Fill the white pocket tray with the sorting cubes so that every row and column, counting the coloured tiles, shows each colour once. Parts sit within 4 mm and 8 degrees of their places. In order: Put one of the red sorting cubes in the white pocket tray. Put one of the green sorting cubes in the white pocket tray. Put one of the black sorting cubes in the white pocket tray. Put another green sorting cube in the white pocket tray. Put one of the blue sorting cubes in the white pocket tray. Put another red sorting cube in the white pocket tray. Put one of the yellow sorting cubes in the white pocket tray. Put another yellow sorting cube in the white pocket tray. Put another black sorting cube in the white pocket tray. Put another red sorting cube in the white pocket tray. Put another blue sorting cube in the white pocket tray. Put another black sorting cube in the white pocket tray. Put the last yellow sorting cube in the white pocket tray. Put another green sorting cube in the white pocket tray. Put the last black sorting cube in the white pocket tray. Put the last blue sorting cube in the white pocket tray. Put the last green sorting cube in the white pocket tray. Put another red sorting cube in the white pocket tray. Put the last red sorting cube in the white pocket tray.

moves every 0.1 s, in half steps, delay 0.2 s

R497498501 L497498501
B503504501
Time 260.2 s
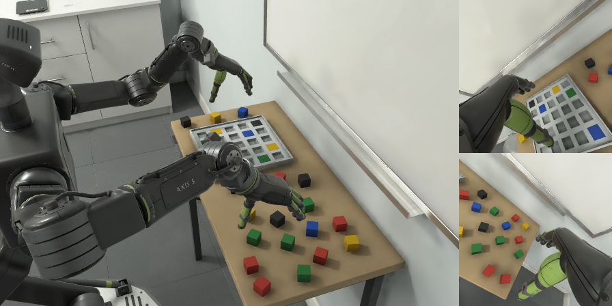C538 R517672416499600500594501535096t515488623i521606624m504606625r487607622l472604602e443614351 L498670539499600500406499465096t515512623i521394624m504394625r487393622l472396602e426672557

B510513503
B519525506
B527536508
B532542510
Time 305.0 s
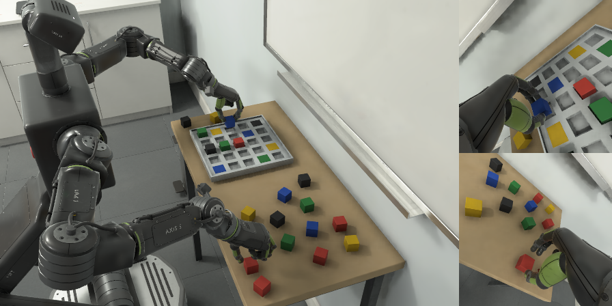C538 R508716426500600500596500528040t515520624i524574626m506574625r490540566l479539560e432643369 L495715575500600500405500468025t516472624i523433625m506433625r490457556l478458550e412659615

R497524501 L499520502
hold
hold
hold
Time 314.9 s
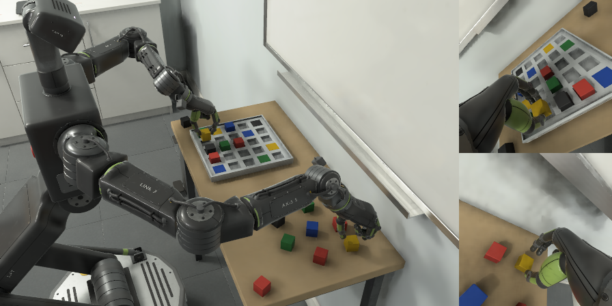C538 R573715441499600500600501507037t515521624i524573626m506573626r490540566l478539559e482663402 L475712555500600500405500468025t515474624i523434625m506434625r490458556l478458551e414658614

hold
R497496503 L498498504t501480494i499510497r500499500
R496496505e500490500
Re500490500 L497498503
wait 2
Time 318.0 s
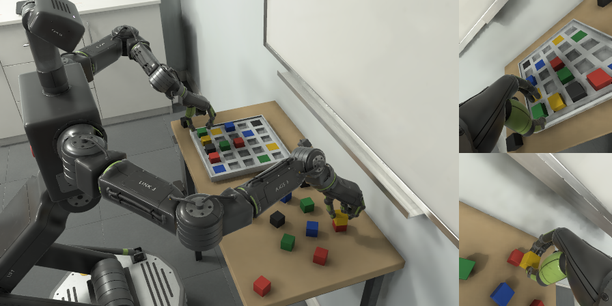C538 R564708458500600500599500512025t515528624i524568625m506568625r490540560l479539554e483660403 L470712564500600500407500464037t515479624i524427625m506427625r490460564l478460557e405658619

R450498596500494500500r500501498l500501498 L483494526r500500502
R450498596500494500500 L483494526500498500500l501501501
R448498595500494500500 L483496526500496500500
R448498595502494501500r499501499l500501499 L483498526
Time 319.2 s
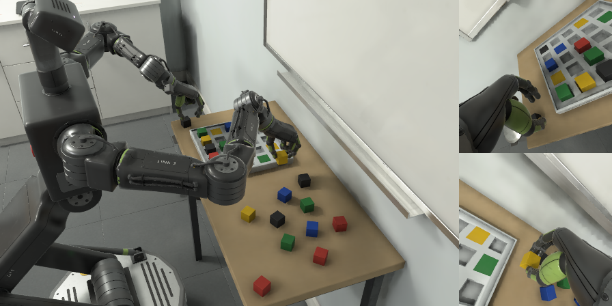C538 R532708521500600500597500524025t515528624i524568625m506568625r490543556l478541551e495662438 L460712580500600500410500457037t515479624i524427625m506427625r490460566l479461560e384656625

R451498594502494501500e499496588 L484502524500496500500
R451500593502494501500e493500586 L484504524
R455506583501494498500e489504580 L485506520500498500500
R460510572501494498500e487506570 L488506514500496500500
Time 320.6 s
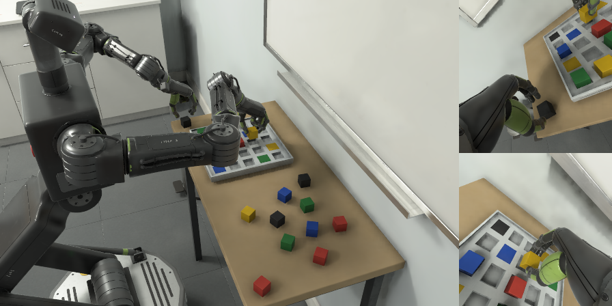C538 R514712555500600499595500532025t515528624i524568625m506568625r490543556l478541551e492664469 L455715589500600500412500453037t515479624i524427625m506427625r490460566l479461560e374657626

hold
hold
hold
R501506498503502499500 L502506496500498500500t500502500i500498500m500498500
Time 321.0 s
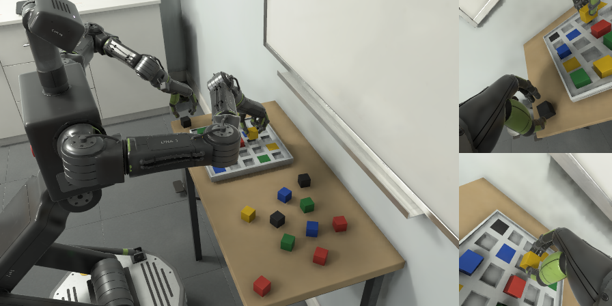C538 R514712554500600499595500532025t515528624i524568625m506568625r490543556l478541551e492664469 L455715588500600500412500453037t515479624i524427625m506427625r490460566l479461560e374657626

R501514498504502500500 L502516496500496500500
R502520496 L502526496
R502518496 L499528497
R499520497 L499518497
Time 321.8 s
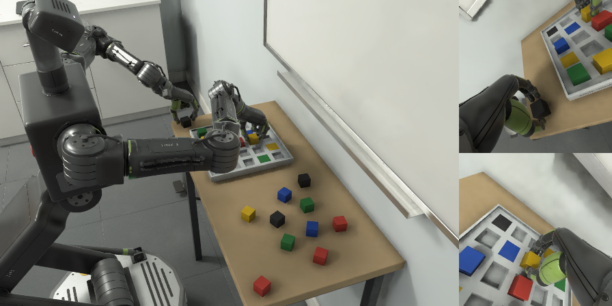C538 R514719554500600501595500531025t515528624i524568625m506568625r490543556l478541551e491668468 L455721588500600499412499452041t514481624i524426625m506425625r490460566l479461560e376660626

R499498497t501516496i499491498m500493498 L499498497t501494500i500506500m500506500
R499500497t500505499i500497499m500497499 Lt501498500i500501500m500501500
Rt500499500i500501500m500501500 L499500497t501491499i500504499m500504499r500500499l500500499
R500496496t500497500i500503500m500503500 Lt500496500i500505500m500505500r499500500l499500500
R502482486t500496500i500504500m500504500 Li500504500m500505500r499500500l500500501
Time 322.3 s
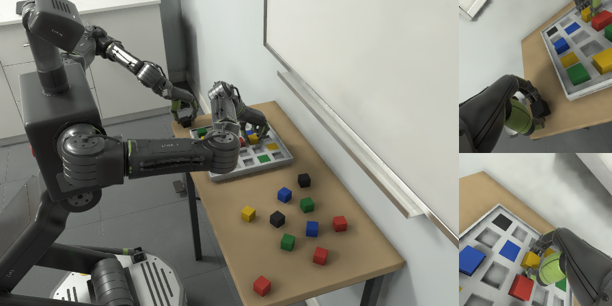C538 R514719554500600501595500531027t515527624i524568625m506569625r490543556l478541551e491668468 L455721588500600499412500452034t515477624i524428625m506428625r490460566l479461559e376660626

R508466471501502498500 Lt500502500i500503500m500505500r500500501l500500501
R515462448501506498500m500501500r500499502l500499501e514478456 Lt500496499i500501499m500501499r501500500l501500500
R519468426500510500500r500499504l500499503e515480437 L499496497t501487497i499505499m500504498r500500497l501500497
R524478410499514502500t500499500l501498507e512488427 L501486498t502479494i499508498m500507497r500500497
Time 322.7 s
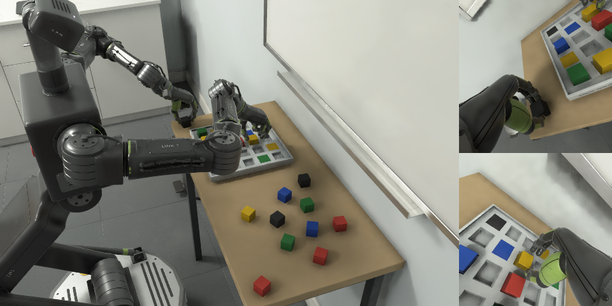C538 R516714549501600502596499529034t515523624i524572625m506572626r490543556l478541551e493665462 L455721588500600499412499452028t515476624i524433625m506433625r490460566l479461560e376660626

R527486401499518502500r500499506e508492421 L504474495i499509498m500508497r500500497
R529494397499518502500l500500503e504496417 L510466491502502501500t501481495i499510498m499510497r500500497l501500497
R529498397500518500500r500500503l500500502e498500419 L519462486500504500500t501482495i499511497
R529500397500518500500r500500502l500500502e494498420 L527462481500504500500r500500497
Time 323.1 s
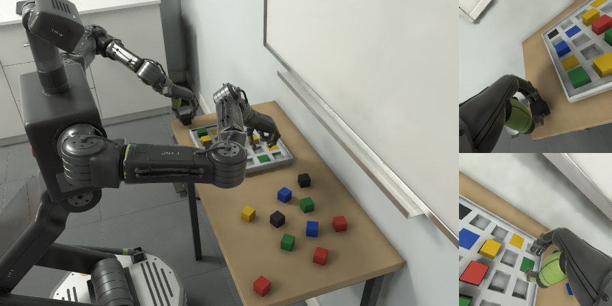C538 R522711528500600501598499517035t515522624i524572625m506572625r490541563l479539557e495663445 L456717587500600500412500452025t516472623i524432625m507432625r490460563l479461557e377658626

R528498399499518502500r500500502 L536464476500504500500r500500497l500500498
R528498399499518502500 L542472472500506500500
R529498397500518500500r500499501 L544476472501506498500i498509498r500499497l500500498
R529498397500516500500r500499501 L544484471501506498500e557488489
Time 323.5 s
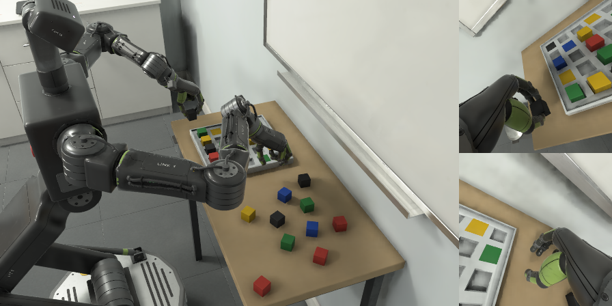C538 R529711506500600501600500504035t515522624i524572625m506572625r490541565l478539559e493663427 L464710583500600500410499455025t515473624i524433625m506433625r490460559l479461554e386656625

R529498397499516502500 L545488469500504500500
R528500399497518501500e473488433 L547492470500504500500i499510497r499499499l500499499
R526500398498518499500 L546496471501506498500
R528496399500518500500 L546498473501506498500
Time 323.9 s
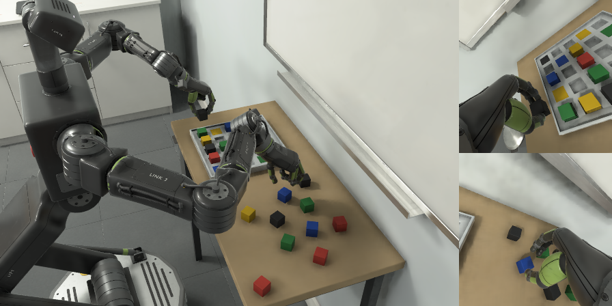C538 R535712484500600501600500491035t515522624i524572625m506572625r490540566l478539559e488662412 L475708577500600500409500459025t515473624i523433625m506433625r490459557l479460552e398654622

R528496399500518500500 L546498471500504500500r500499499l500499499
R528498399500518500500 L546500471500504500500
R528500399500518500500 L546502471500506500500
R526500398497518501500e470488462 L546504471501506498500e547496476
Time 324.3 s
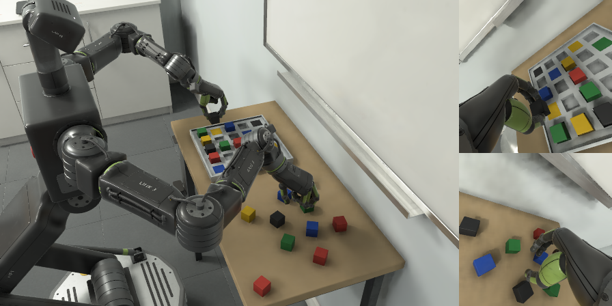C538 R542711462500600501597500477035t515522624i524572625m506572625r490540566l478539559e480661399 L485708571499600500407499462025t515473624i523433625m506433625r490458556l478459551e409655617

R527500401497518501500 L546504473501506498500
R524502408498518499500 L542506476
R519510421500516500500 L534512479498504499500
R515512441500514500500 L523512486499504497500
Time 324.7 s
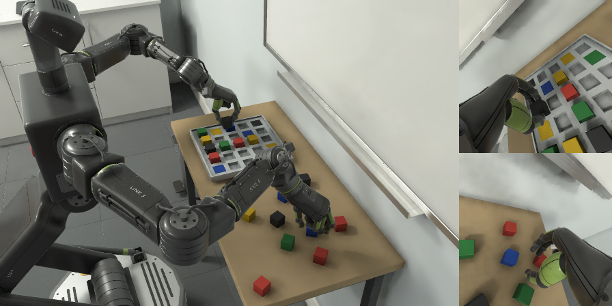C538 R549712441499600500593501464035t515522624i524572625m506572625r490540566l478539559e474660391 L495709565499600500406500466025t515473624i523433625m506433625r490458556l478459551e418655611

R510514461498510499500 L514512493501504498500
R504508480 L505508498
hold
hold
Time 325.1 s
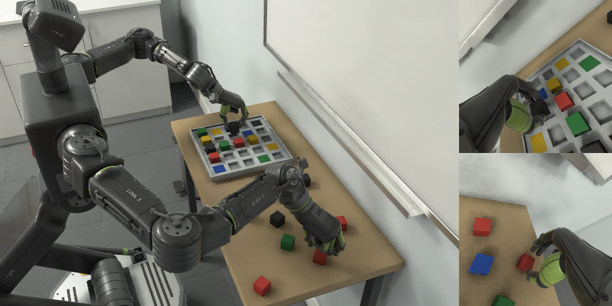C538 R551716431499600500591501458035t515522624i524572625m506572625r490540566l478539559e472660389 L500712562500600500405500469025t515473624i523433625m506433625r490458556l478459551e421657609

hold
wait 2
R498496506 L497498503
hold
hold
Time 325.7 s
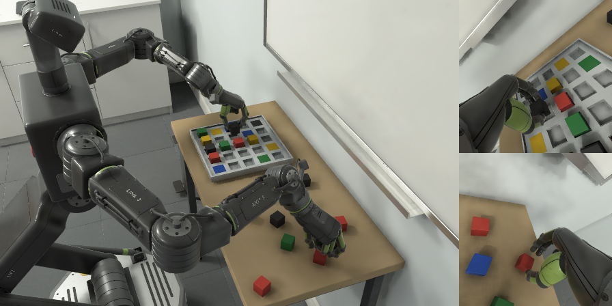C538 R551716431499600500591501458035t515522624i524572625m506572625r490540566l478539559e472660389 L499712562500600500405500468025t515473624i523433625m506433625r490458556l478459551e421657609

hold
R499504502t500497500i500503500m500503500 L497516501496500500500
R499510502501500498500 L496532500494500500500
R499520502t500497500i500502500 L497534501
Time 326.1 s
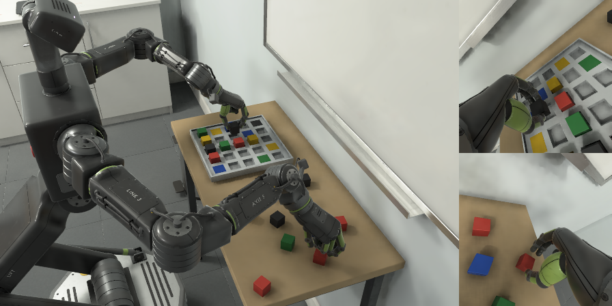C538 R552716432499600500591501458036t515522624i524573625m506572626r490540566l478539559e472660390 L499714562500600499405500469025t515473624i523433625m506433625r490458556l478459551e421658609

R497524501 L497524501500500500500
R497518501 L498512499
Lt500481495m500509497r500499500l500499500
hold
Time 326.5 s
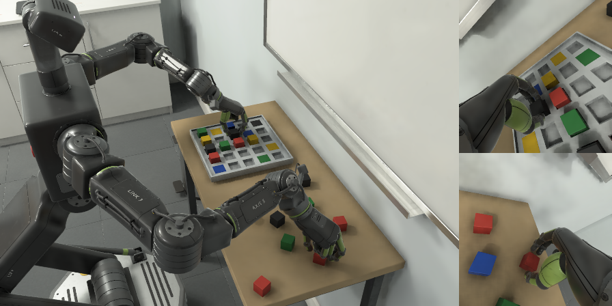C538 R552721432500600500591500458041t515519624i524575625m506575626r490540566l478539559e472662390 L499719562500600498405499469025t515473624i523433625m506433625r490458556l478459551e421661609

hold
hold
Rt500507500i500494500m500494500 Lt501486496i500507498m500507498
R497498501t500503500i500499500m500499500 L497500501t500495499i500502499m500502499
Rt501510498i499496499m500496498r500500499l500500499 Lt500501500i500499500m500499500
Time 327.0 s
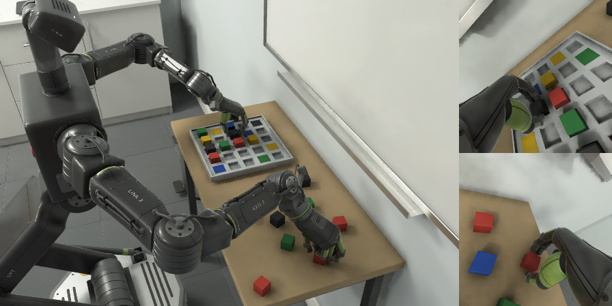C538 R552721432500600500591500458041t515519624i524575625m506575626r490540566l478539559e472662390 L499719562500600498405499469025t514473624i523433625m506433625r490457556l478458551e421661609

Rt500504500i500494500m500494500r500500501l501500500 L497498501t500503500i499497500m500497500
Ri500495500m500495500 L497486503t500504500i500496500m500496500
Rt500497501i500501501m500501501r500500501l500500501 L493474508
Rt501508498i499499499m500500499r500500499l500500499 L485464515t500503500r500501502l500501501
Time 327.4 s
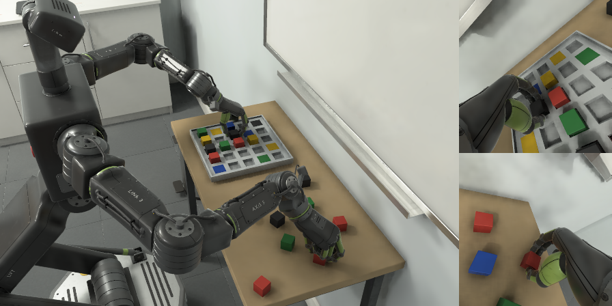C538 R552721432500600500591500458028t515526624i524569625m506569625r490540566l479539559e472662390 L499720562500600498405499469030t514475624i523431625m506430625r490457556l478458551e420661610

R497496501t502516495i499494498m500496497r500500497l500500497 L478460521m500499500r500501504l501502505e477472519
R497478507t502522493i499488497m500489496e502492501 L473460530t501502500l500501503
R495456517500498500500t501519495m500489497r500500497l501500497 L465464538i500499500r500501506l501501505
R492444540500492500500i499488497r500500497l501501498 L463468543l501501504
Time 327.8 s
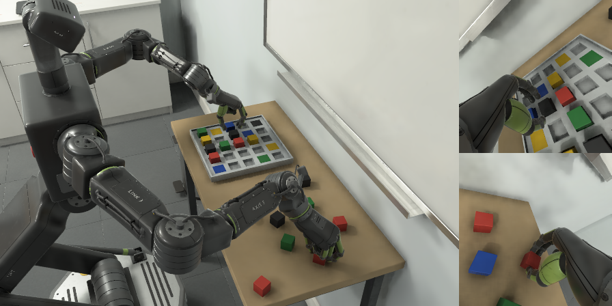C538 R551721432500600500591500458026t516529623i523569625m506569624r490540565l479539557e472662390 L496712566500600498405500469036t514478624i523428625m506427625r490458559l478460554e416656613

R487448564500486500500r500500497l501501498 L460476544r500501505
R485454585500482500500t501520494r500500497l500500498 L458478544r500500502l500500502
R481470598499480502500r500500497l500500498 L458480544r500500502l500500501
R480484606500478500500 L460482544502500501500
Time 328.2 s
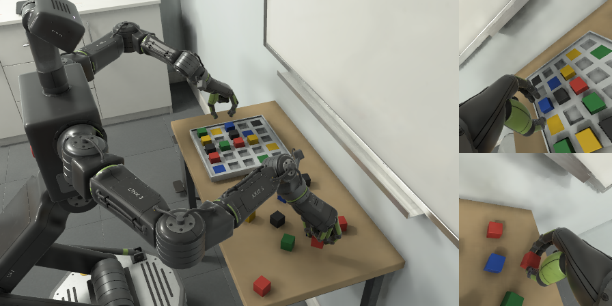C538 R550710442500600500593500464025t515528624i524568625m507568625r490540561l479540555e476660393 L488706575500600498405500469037t515479624i523427625m506427625r490460565l479461558e404654619

R480494606500478500500t502520494r500501498l500501498e535498547 L460482546
R481496605500478500500 L458480545
R482496607500478500500 L458480544
R480498606502480501500r499501499l500501499 L460480544
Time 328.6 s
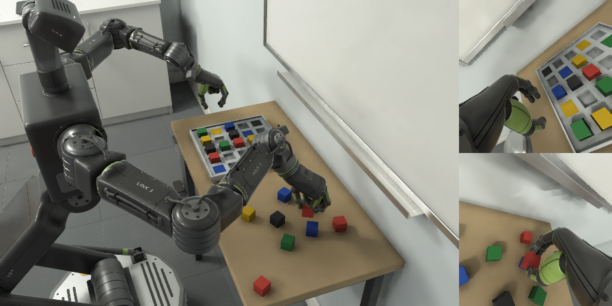C538 R546707465500600500598500480025t515528624i524567625m507568625r491540558l479541552e484660404 L479702585500600499405500468037t515479624i523427625m506427625r490459566l479461559e392652623

R480498606502480501500 L460480544
R480498606500478500500e530502570 L458480544
R480496606501478498500r500501499e526496569 L458482544
R481496605501478498500e523496572 L458482544
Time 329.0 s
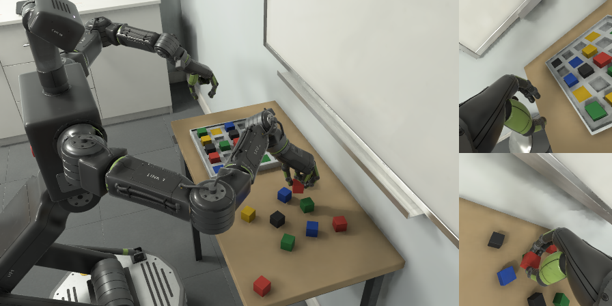C538 R542707488499600500600501496025t515528624i524567625m507568625r490541557l478542551e490661418 L471698594500600499405500468037t515479624i523427625m506427625r490459566l479461559e379652626

R481498605500478500500 L458480544
R481498605500478500500 L461478542
R482502603502480501500t503520494r500501499 L461480542502500501500
R483506595503480499500 L463482539
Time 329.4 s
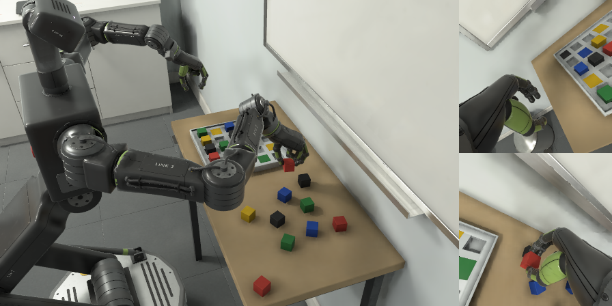C538 R538707512499600500599501513025t515528624i524567625m507568625r490542556l478542551e495661435 L462694604500600499405500469037t515479624i523427625m506427625r490459566l479461559e366652625

R484510582501480498500 L467484532
R488516560501482498500e499504545 L475488524
R493518538501488498500 L482490518
R498510516 L491492507
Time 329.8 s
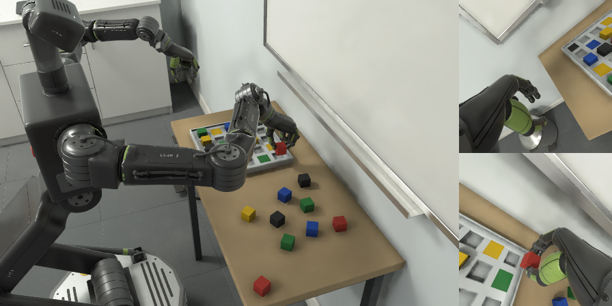C538 R534709532499600500596501527025t516528624i524568625m507568625r490543556l478542551e495663449 L454691612500600499405500469037t515479624i523427625m506427625r490459566l479461559e357653624

R498504504502498501500 L496496500
R499498497
hold
hold
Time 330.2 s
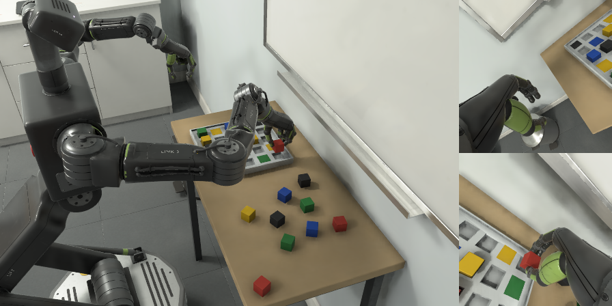C538 R534712535499600500595501531025t516528624i524568625m507568625r490543556l478542551e495663451 L453691614500600499405500469037t515479624i523427625m506427625r490459566l479461559e356652624

hold
R500498496 L502498496
R500498494
L500496496
hold
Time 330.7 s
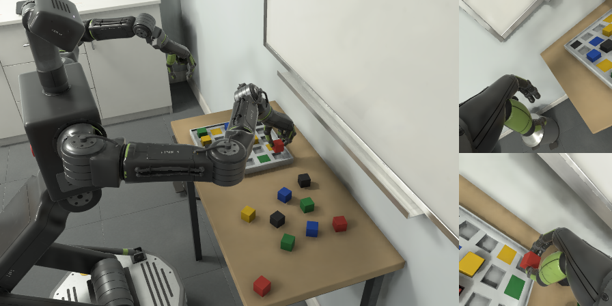C538 R533712535499600500595501531025t516528624i524568625m507568625r490543556l478542551e495663450 L453691614500600499405499469037t515479624i523427625m506427625r490459566l479461559e356652624

R499498497
L499498497
R499506497
R501524498
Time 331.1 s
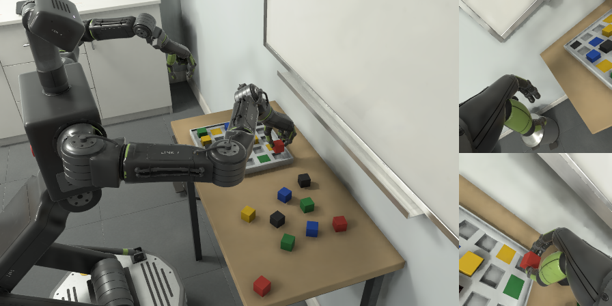C538 R534712535499600500595501531025t516528624i524568625m507568625r490543556l478542551e495663450 L453691614500600499405500469037t515479624i523427625m506427625r490459566l479461559e356652624

R502534496503500499500
R499530497
R499520497
hold
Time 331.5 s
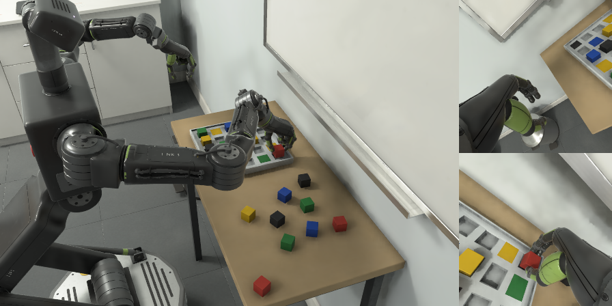C538 R534718535500600501595500531025t516528624i524568625m507568625r490543556l478542551e495667450 L453691614500600499405499469037t515479624i523427625m506427625r490459566l479461559e356652624

hold
hold
R499500497t501511497i499495499m499495498
Rt500501500i500499500m500499500
R499500497t500498500i500502500m500502500
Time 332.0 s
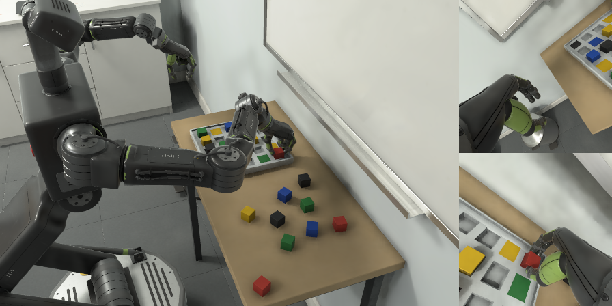C538 R534719535500600501595500531025t516528624i524568625m507568625r490543556l478542551e494667450 L453691614500600499405499469037t515479624i523427625m506427625r490459566l479461559e356652624

R499496497t500496500i500504500m500504500
R498480488t500496500i500504500m500504500
R499464476500498500500t500497500
R501460451500490500500t500497500r500500503l500498504
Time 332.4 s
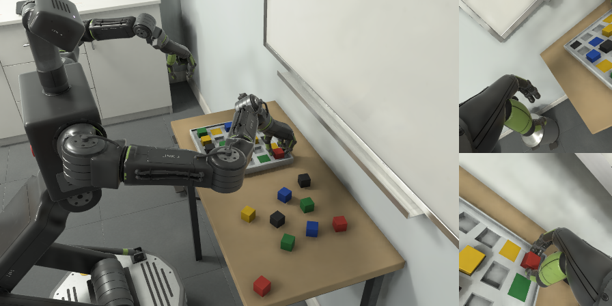C538 R534718534500600501595500531033t516524624i524571625m506571625r490543556l478542551e495667449 L453691614500600499405499469037t515479624i523427625m506427625r490459566l479461559e356652624

R500466426498482499500r500499504l500499503e499478422
R499478407498476499500t499499500r500498507l500498506e491480399
R500490399499470502500r500499504
R500498394499470502500r500501503l500500503
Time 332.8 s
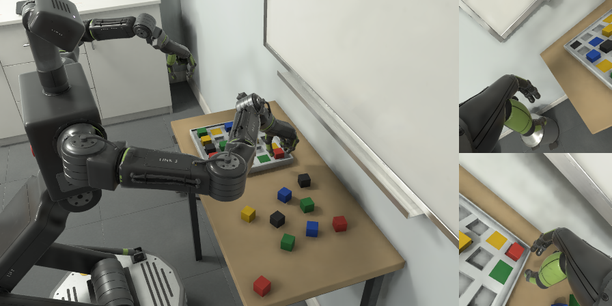C538 R534711520500600500591499542037t516521624i524573625m507572625r490541560l478540555e494663433 L453691614500600499405499469037t515479624i523427625m506427625r490459566l479461559e356653624

R500500394500470500500r500500502l501500502
R500504405500470500500
R499510418499472502500r500500502
R500514437499476502500r500500502l500500501
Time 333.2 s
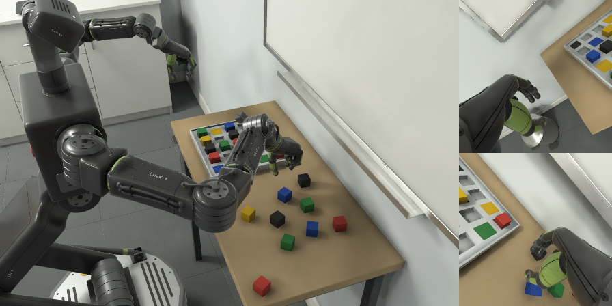C538 R534712498500600500579500562037t515521624i524573625m507572625r490541564l479539559e487663411 L453691614500600499405500469037t515479624i523427625m506427625r490459566l479461559e356653624

R500514457500484500500r500499501
R501510477500492500500r500499501
hold
hold
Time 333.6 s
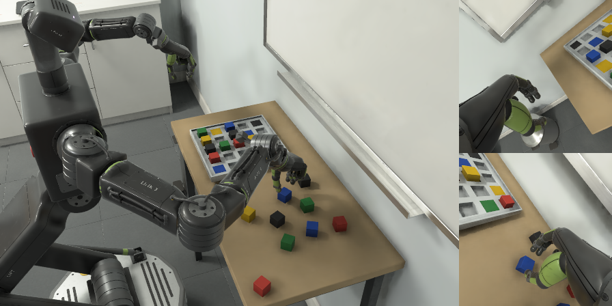C538 R535715488500600500570500572037t515521624i524573625m507572625r490540566l479539559e482663403 L453691614500600499405499469037t515479624i523427625m506427625r490459566l479461559e356653624

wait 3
R498498499
hold
hold
R497506501498500499500t500498500i500502500m500502500
R497516501
R498526499t500498500
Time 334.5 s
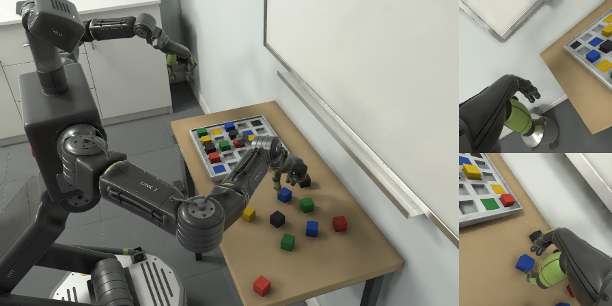C538 R535715488500600500570500572037t515521624i524573625m507573625r490540566l479539559e483663403 L453691614500600499405499469037t515479624i523427625m506427625r490459566l479461559e356653624

R499528497e501504503
R499518497
hold
hold
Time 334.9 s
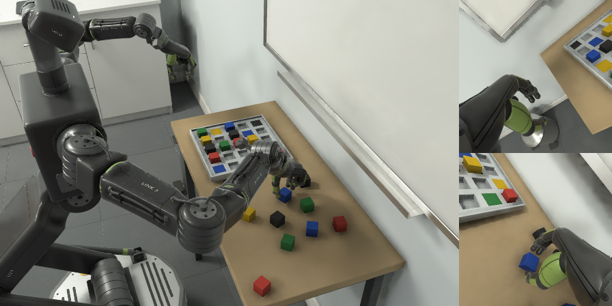C538 R535721488499600499570501572040t515519624i524574625m507574625r490540566l479539559e483664403 L453691614500600499405499469037t515479624i523427625m506427625r490459566l479461559e356653624

hold
Rt500511500i500489500m500489500
R498500499t501506500i500497500m500498500
Rt500504500i500496500m500497500
Rt500501499i500498499m500498499
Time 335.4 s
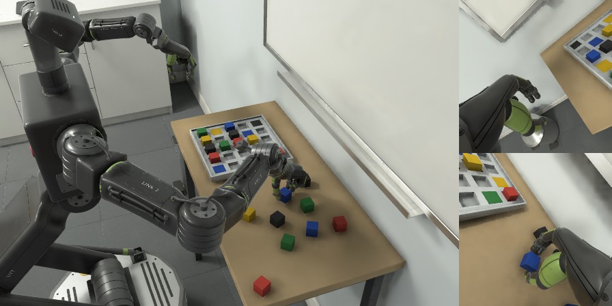C538 R535721488500600499570501572031t515524624i524569626m507569625r490540566l479539559e483664403 L453691614500600499405499469037t515479624i523427625m506427625r490459566l479461559e356653624

Rt501510498i499492499m499493499r500500498l500500499
Rt502518495i499489497m499490497r500500497l501500497
Rt502521494i499489497m499490497
R498494499r500500497l501501497
